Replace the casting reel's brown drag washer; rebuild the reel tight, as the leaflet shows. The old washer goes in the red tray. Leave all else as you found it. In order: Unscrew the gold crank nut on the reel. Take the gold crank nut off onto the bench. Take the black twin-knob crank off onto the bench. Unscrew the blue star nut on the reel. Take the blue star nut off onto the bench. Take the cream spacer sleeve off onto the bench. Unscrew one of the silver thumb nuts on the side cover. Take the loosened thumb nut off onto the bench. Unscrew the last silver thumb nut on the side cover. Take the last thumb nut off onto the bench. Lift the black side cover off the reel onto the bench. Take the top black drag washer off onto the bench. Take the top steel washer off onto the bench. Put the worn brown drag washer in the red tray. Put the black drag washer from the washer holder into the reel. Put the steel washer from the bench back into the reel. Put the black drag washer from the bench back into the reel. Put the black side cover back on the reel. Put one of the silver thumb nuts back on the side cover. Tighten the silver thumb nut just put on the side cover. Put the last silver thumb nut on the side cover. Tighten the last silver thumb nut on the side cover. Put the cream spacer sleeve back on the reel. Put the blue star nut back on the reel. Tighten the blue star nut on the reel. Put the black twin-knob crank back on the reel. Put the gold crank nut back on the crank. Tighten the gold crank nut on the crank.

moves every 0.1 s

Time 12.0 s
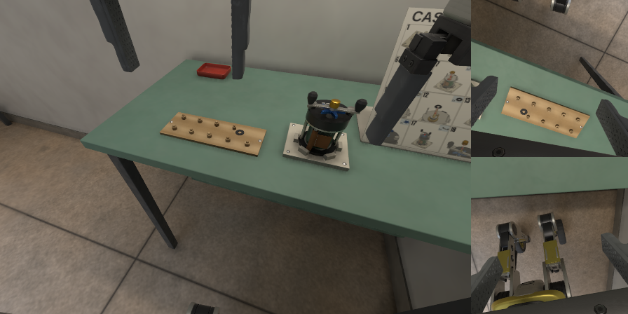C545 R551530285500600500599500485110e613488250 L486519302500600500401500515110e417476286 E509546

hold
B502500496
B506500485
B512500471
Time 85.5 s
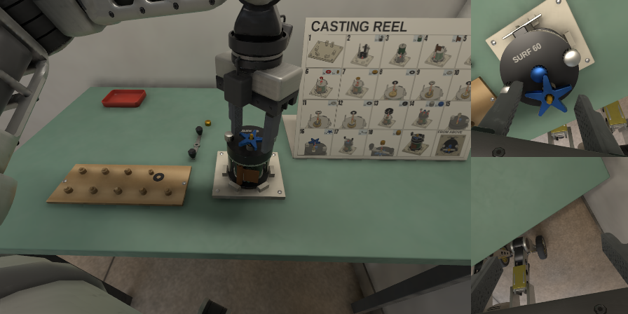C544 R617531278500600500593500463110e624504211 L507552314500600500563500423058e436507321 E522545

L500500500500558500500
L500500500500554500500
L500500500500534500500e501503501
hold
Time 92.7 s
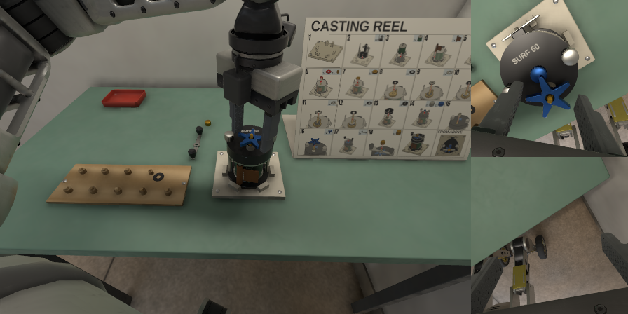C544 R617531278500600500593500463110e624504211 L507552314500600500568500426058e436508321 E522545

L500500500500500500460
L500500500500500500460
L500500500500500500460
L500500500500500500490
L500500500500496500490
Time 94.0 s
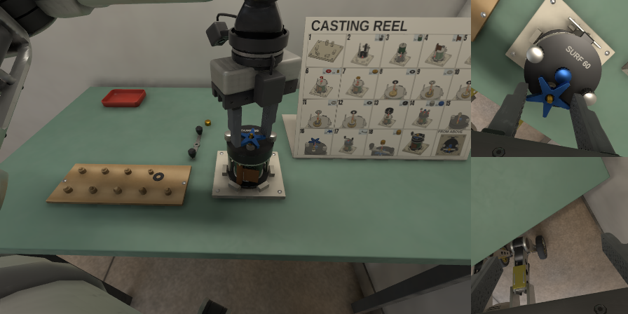C544 R617531278500600500593500463110e624504212 L507552314500600500585500552047e435501319 E522545

L500500500500445500500
L500500500500445500500
L500500500500445500500e500489495
L500501500500445500500
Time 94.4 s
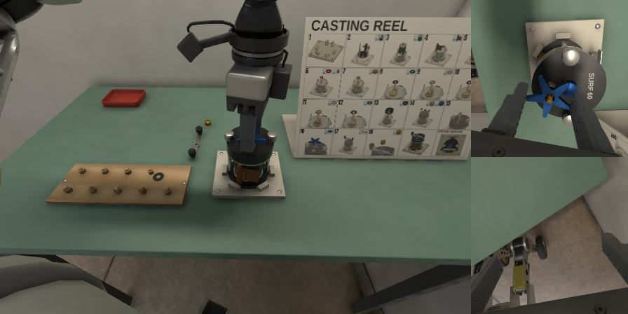C544 R617531278500600500593500463110e624504212 L507551314500600500519500598047e435496317 E522545

L500501500500445500500e500488495
L500500500500445500500
L500501500500446500500
L500501500500446500500e501488493
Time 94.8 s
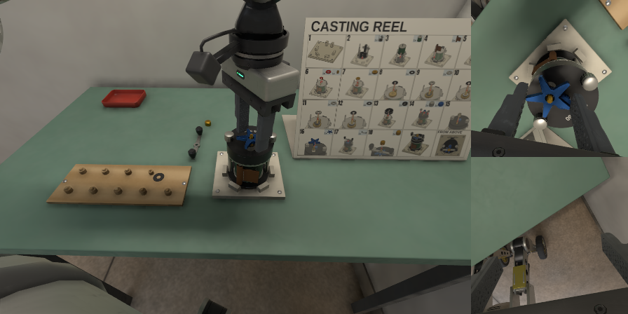C544 R616531278500600500593500463110e624504212 L507552314500600500441500581047e435492315 E522545

L500500500500445500500
L500500500500445500500
L500501500500445500500e502486492
L500501500500445500500
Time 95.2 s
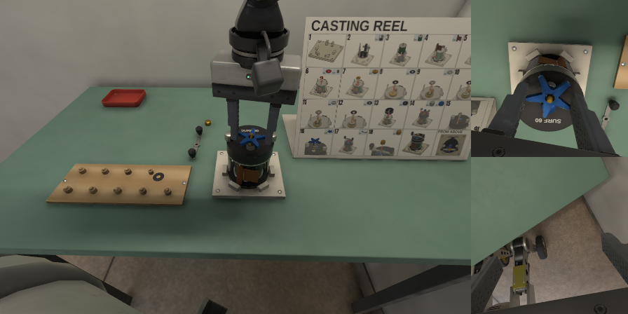C544 R617531278500600500593500463110e624504212 L507552314500600500401500511047e436486311 E522545

L500501500499445500500e503486491
L500501500499446500500
L500501500500446500500
L500501500500449500500e504486489
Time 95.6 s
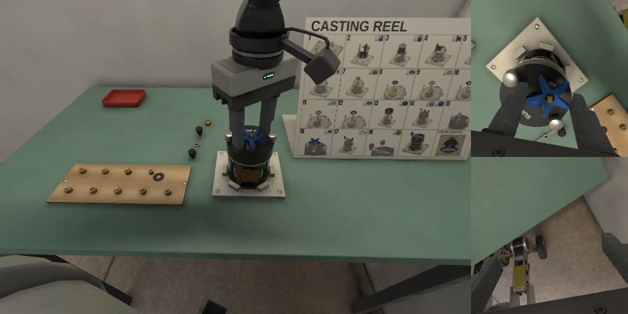C544 R617531278500600500593500463110e624504212 L507552314500600500425500434047e437480307 E522545

L500501500500468500500
L500500500500489500500
L500498500
L500495500500500500500
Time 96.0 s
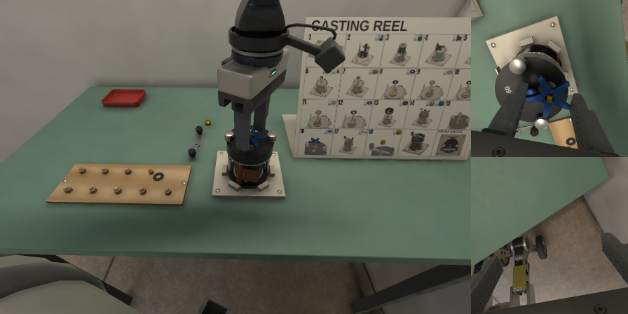C544 R617531278500600500593500463110e624504212 L507551314500600500447500415047e438477305 E522545

hold
hold
hold
L498492501
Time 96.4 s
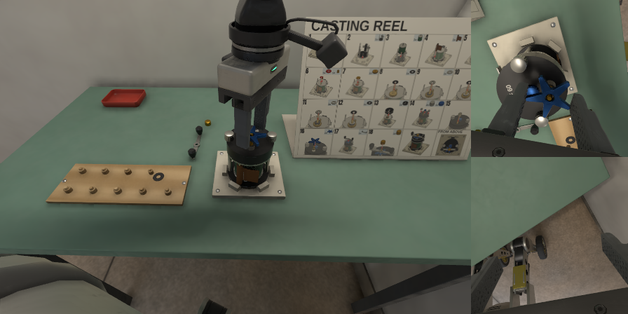C544 R617531278500600500593500463110e624504212 L507550314500600500447500415047e438477305 E522545

L493485503500501500500
L481487508500507500500
L467494514500514500500
L455500519500521500500e457517498
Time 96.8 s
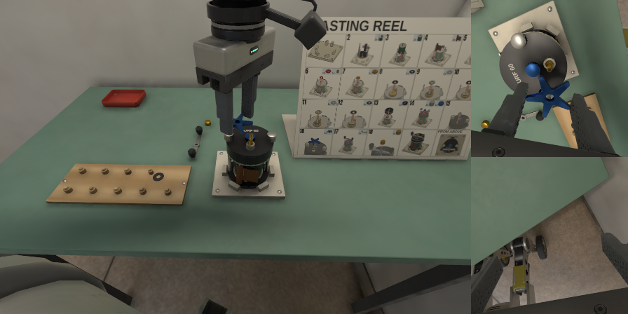C544 R617531278500600500593500463110e624504212 L499545317500600500438500422047e428479304 E522545

L448505522500526501500e454523496
L446510523500528501500e454530495
L447515524500529501500e456539496
L448520523500529501500
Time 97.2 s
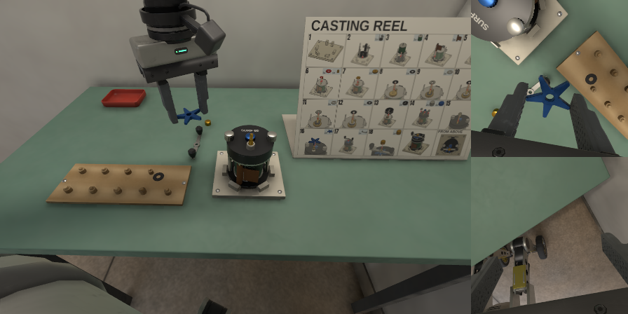C544 R617531278500600500593500463110e624504212 L476549327501600500412500453047e408493302 E522545

L450525522500529501500
L454530521501529500500
L457537519501529500500e475538489
L465544515500529501500
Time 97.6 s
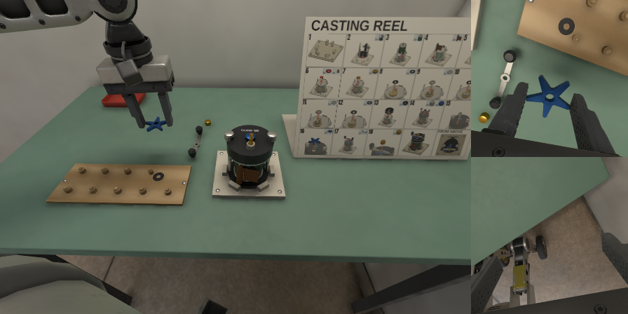C544 R617531278500600500593500463110e624504212 L456562336501600500400501495047e394509297 E522545

L474548512500527501500
L485543507501522501500
L494534503501515500500
L499522501500508500500
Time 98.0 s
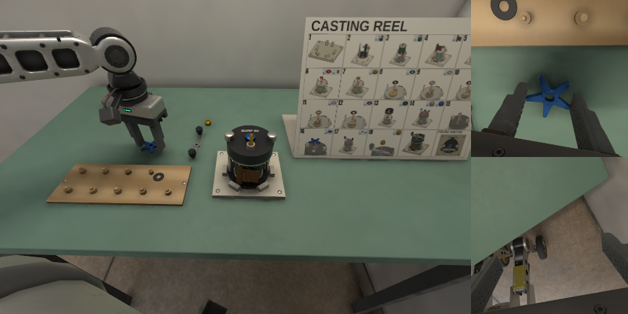C544 R617531278500600500593500463110e624504211 L448581339500600500404500528047e391517296 E522545

L500511500
L500504500
L500502500500500500511
hold
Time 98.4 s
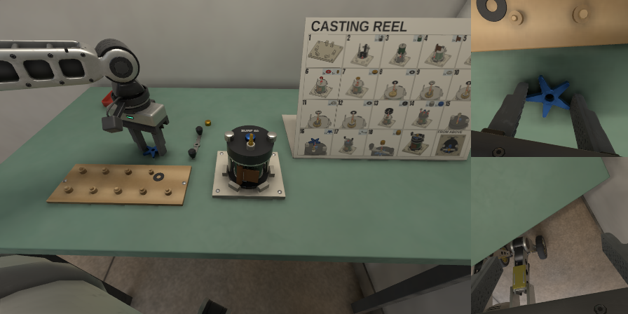C544 R617531278500600500593500463110e624504212 L448584340500600500405500530048e392518296 E522545

hold
hold
hold
hold
L502489499
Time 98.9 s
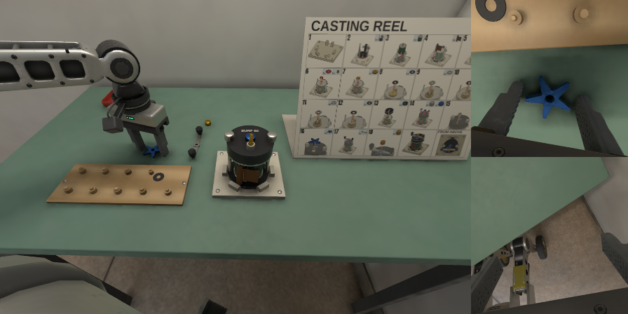C544 R617531278500600500593500463110e624504211 L448584340500600500405500530058e392518296 E522545

L505477498
L515468493501498500500
L527464488500496500467
L537462484500494500500
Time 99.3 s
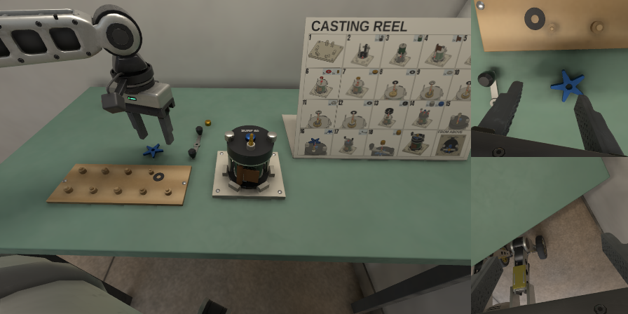C544 R617531278500600500593500463110e624504212 L457569336500600500404500526058e394514298 E522545

L542464482500494500500
L544466481500494500500
L545468481499494499500
L546470480499494499500e534469513
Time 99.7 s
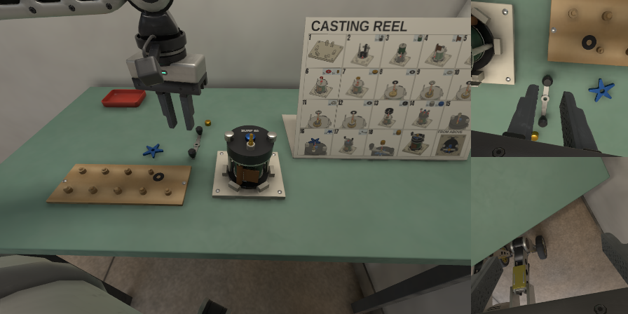C544 R617531278500600500593500463110e624504212 L476554327500600500402500517025e405503305 E522545

L546471480500493500500
L547472479500493500500
L547474479500494499500
L545479480500495499500
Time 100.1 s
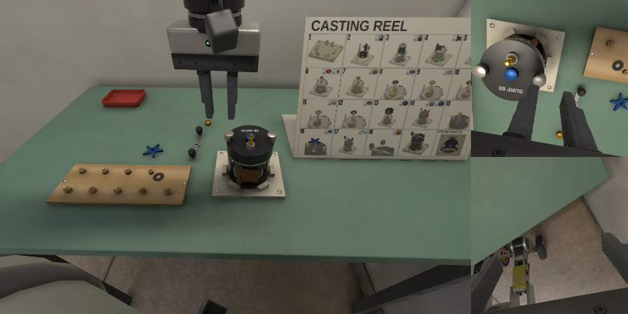C544 R616531278500600500593500463110e624504212 L497542318500600501400500508025e423490310 E522545

L540485483500495500500e537481502
L527498489e526489501
L514511494500498499500e513499502
L505518498e504505504
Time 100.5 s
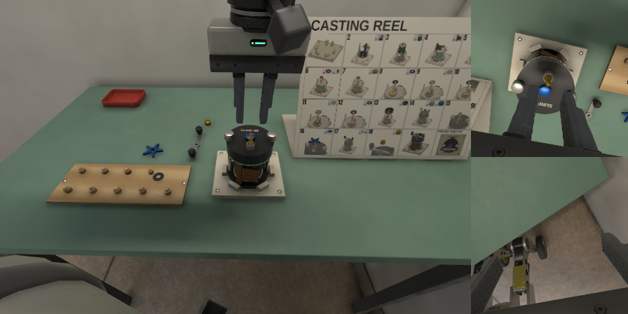C544 R617531278500600500593500463110e624504212 L507543314500600501400500503025e435485310 E522545

L501519500e501506505
L500512500
L500504500
hold
hold
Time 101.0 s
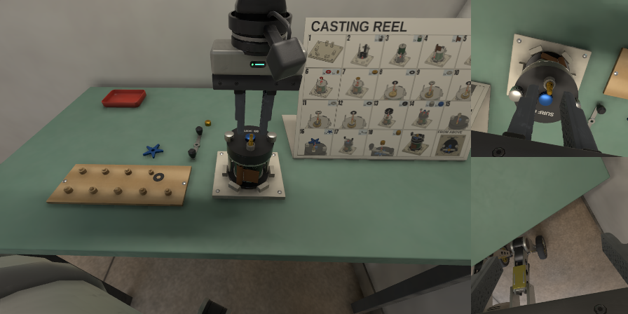C544 R617531278500600500593500463110e624504212 L507548314500600501400500503025e435487312 E522545

L500507500
L500514500
L500517501
L500516501
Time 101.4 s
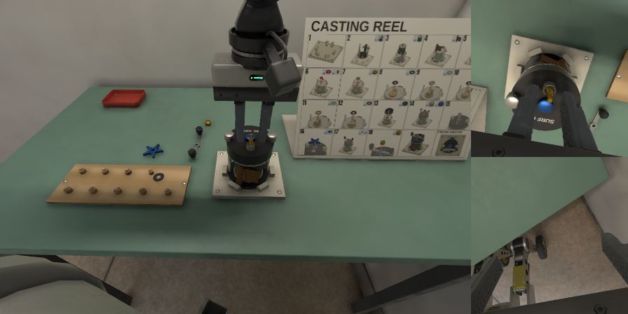C544 R617531278500600500593500463110e624504211 L507552314500600501400500503025e435489313 E522545

L500512500
L500508500
hold
hold
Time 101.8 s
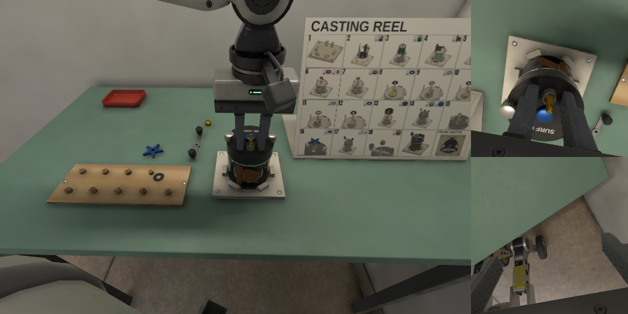C544 R617531278500600500593500463110e624504211 L507556314500600501400500503025e436491314 E522545

L500500500500500500475
hold
hold
hold
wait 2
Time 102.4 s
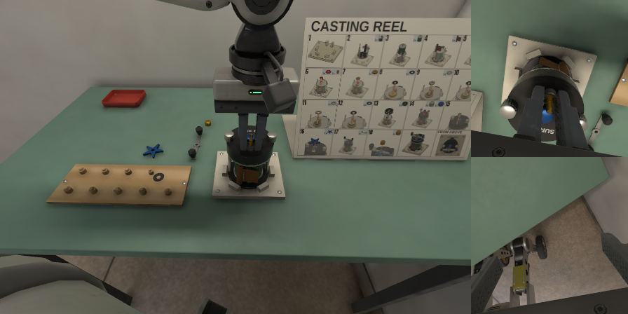C544 R617531278500600500593500463110e624504211 L507556314500600500400500503014e436491314 E522545

L500497500
L500494500
hold
hold
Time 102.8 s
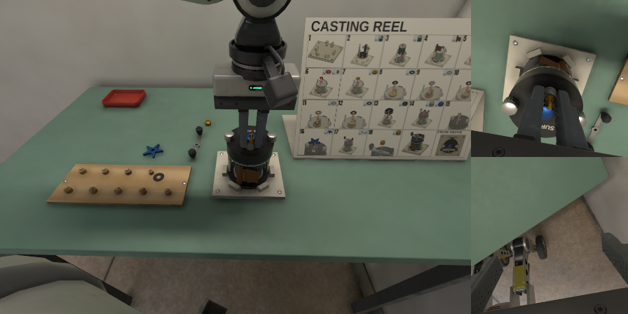C544 R617531278500600500593500463110e624504212 L507555314500600501400500503014e436490314 E522545

hold
L500489500
L500478500
L499475504e498490493
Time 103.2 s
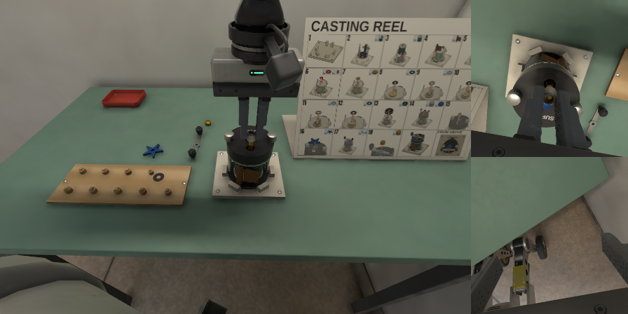C544 R617531278500600500593500463110e624504212 L507549314500600501400500503014e435489313 E522545

L497479510499503500500
L493488523500518500500
L489497536500534500500
L487505544500544500500
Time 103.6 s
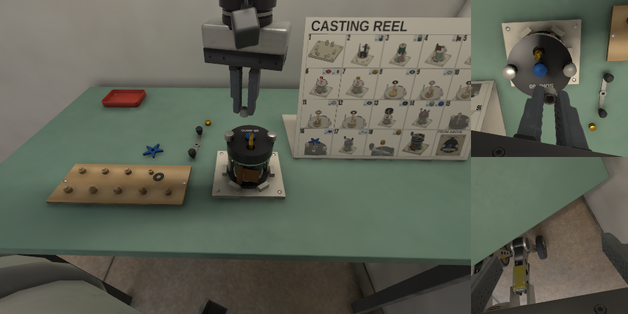C544 R617531278500600500593500463110e624504212 L504544326501600500407501537014e433491313 E522545

L486511547501549500500e495531514
L486518546501551500500e497537515
L486523545501551501500
L487529542501552501500
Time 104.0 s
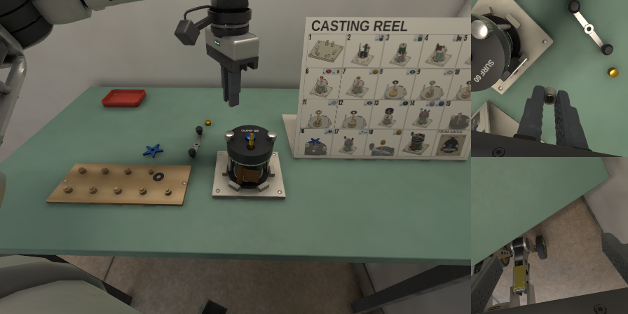C544 R617531278500600500593500463110e624504211 L497553346500600500458500591014e431505319 E522545

L489535538501553500500
L491542531501554500500e501521505
L494548524500555500500e502520504
L497546515500548500500
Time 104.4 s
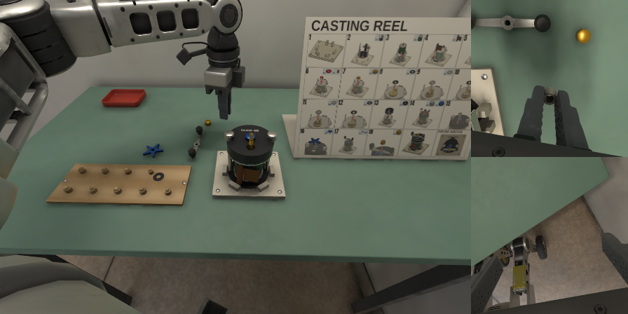C544 R617531278500600500593500463110e624504212 L494569357500600499528501596014e432514321 E522545

L498538507501536500500
L499527503501522499500
L500516501500510499500
L500508500
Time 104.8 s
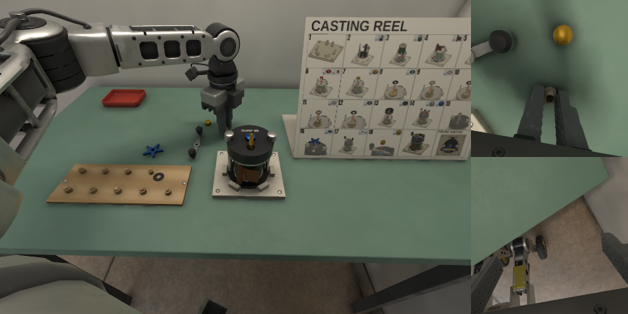C544 R617531278500600500593500463110e624504211 L493582360500600500561500579014e432521322 E522545

hold
L500501499500499500511
hold
hold
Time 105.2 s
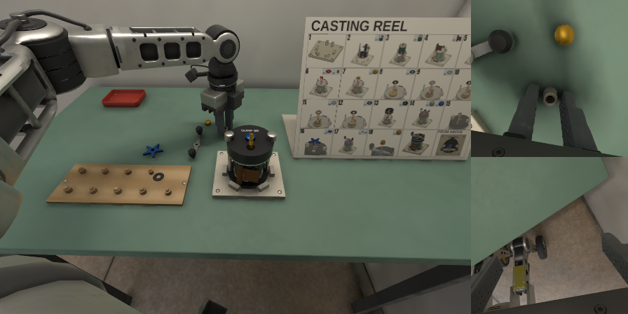C544 R617531278500600500593500463110e624504212 L493583359500600500560500580025e432521322 E522545

hold
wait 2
L501488499500504500500
L502475497500510500500
L506465491500527500500
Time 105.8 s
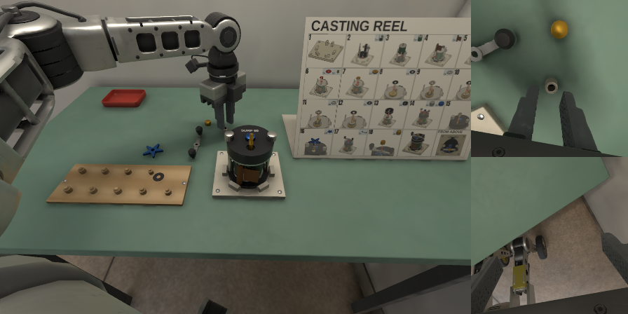C544 R617531278500600500593500463110e624504212 L494575358500600500570500572025e431519322 E522545

L510460484500545500500e504482499
L515461476500554500500e504481498
L518465470500556500500e506486499
L520470466500557500500e507488499
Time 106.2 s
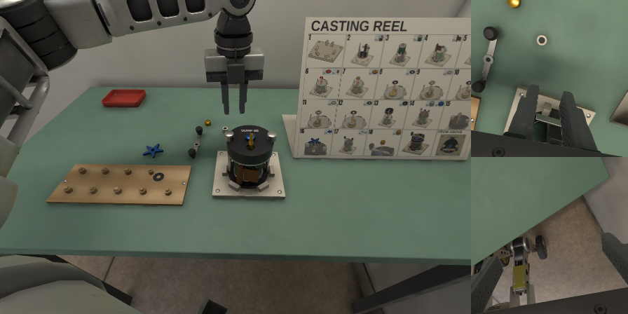C544 R617531278500600500593500463110e624504212 L501559347500600500600500499025e433512321 E522545

L521475463500557500500e511489500
L523479461500556500500e515492501
L524482460500556500500e518492501
L524487461500554500500
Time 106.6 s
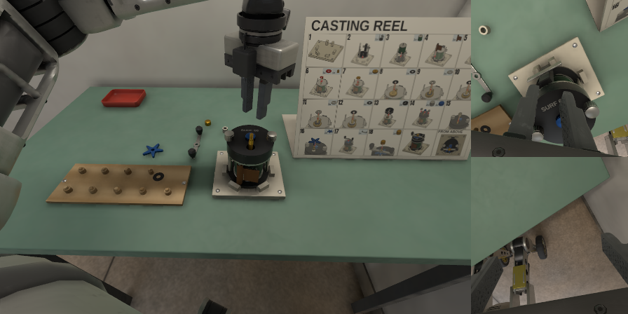C544 R617531278500600500593500463110e624504212 L510551332500600500572500431025e439508322 E522545

L522492463500550500500
L516500472499538500500
L510505483499525500500
L504504493500513500500
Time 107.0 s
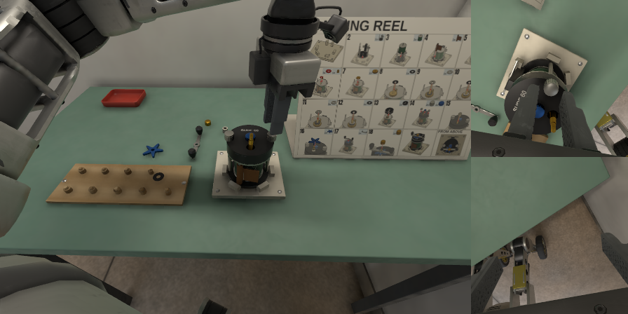C544 R617531278500600500593500463110e624504212 L517550319500600500519500402025e446509322 E522545

L501501498500504500500
L500500500
hold
hold
L500508500e498500500
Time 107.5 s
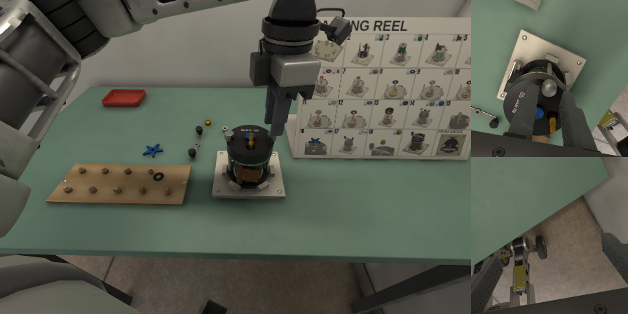C544 R616531278500600500593500463110e624504212 L517550319500600500518500402025e446509322 E522545

L500515501
L500514501
L500509500
L500504500
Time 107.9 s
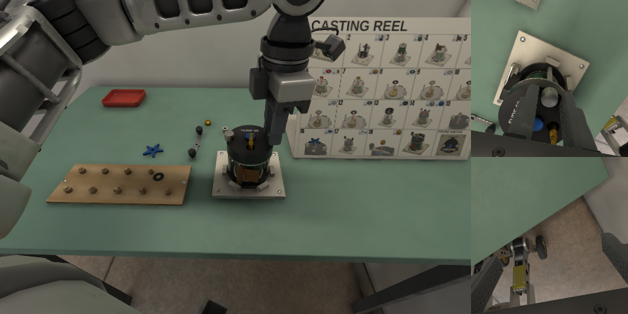C544 R617531278500600500593500463110e624504212 L517556319500600500518500402025e446511323 E522545

hold
hold
L500500500500500500475
hold
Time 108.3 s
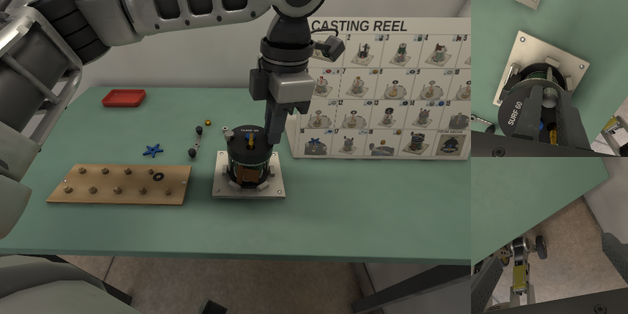C544 R617531278500600500593500463110e624504212 L517556319500600500518500402017e446511323 E522545

hold
hold
L500500500500496500500
L500500500500476500500
L500500500500454500500
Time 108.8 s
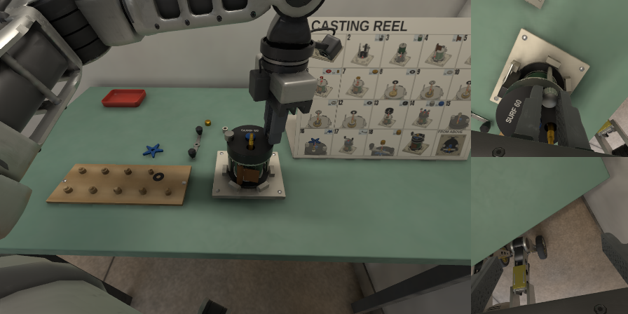C544 R617531278500600500593500463110e624504212 L517556319500600500532500405016e446511323 E522545

L500500500500444500500e498492498
L500500500500441500500
L500500500500441500500e499491498
L499500500500442500500
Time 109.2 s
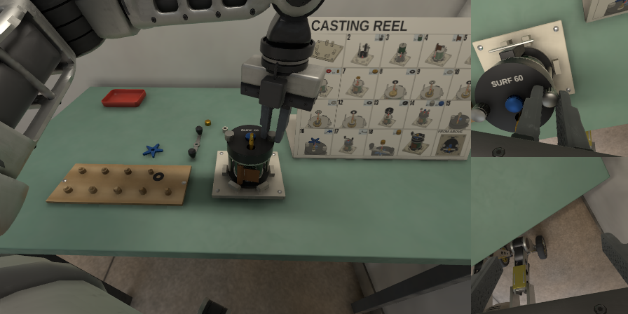C544 R616531278500600500593500463110e624504212 L517556319500600500593500463016e445507322 E522545

L499500500500442500500
L500500500500442500500e500491497
L500501500500442501500
L499500500500442500500e500491497
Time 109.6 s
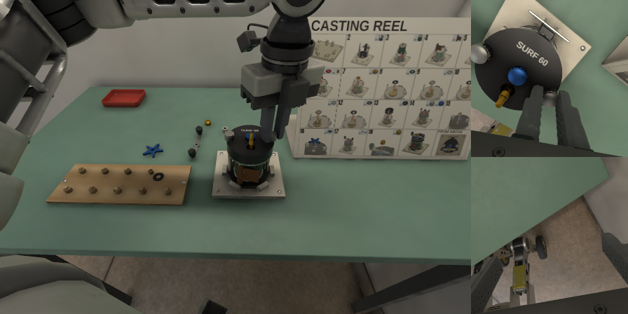C544 R617531278500600500593500463110e624504212 L517556319500600500588500548016e445504321 E522545

L499500500500442500500
L499501500500442500500e500489496
L499501501500442501500
L499500501500442500500
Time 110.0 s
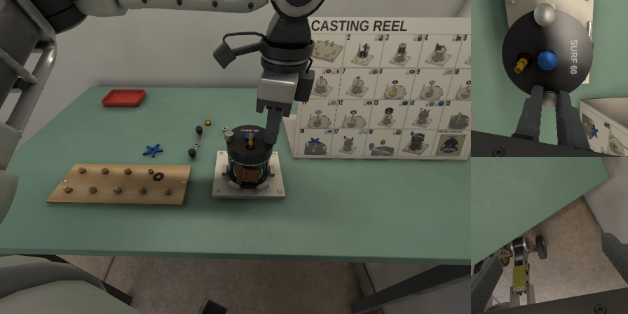C544 R616531278500600500593500463110e624504212 L517556319500600500519500598016e445500320 E522545

L499500501500442500500e500489496
L499500500500442500500
L499501500500441501500e502488495
L500501500500442501500
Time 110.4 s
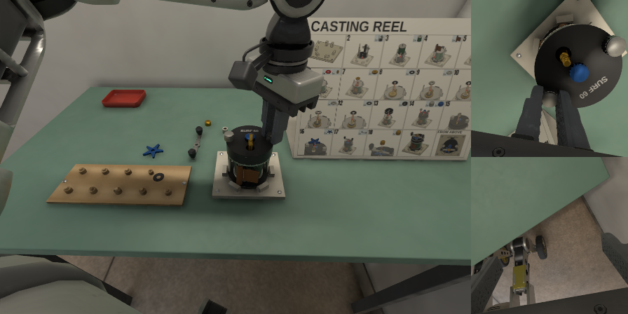C544 R616531278500600500593500463110e624504212 L517556319500600500437500577016e445495318 E522545

L500501500500442500500e502488494
L499500500500442500500
L499500500500442500500e502487493
L500500500500442500500
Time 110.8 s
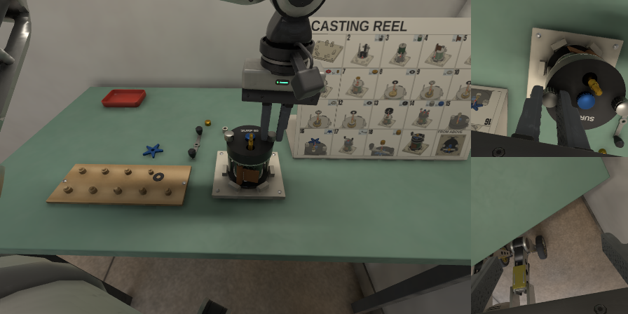C544 R617531278500600500593500463110e624504212 L517556319500600500400500501016e446490315 E522545

L500500500500442500500e504486492
L500500500500442500500
L500500500500442500500e504486490
L500500500500446500510
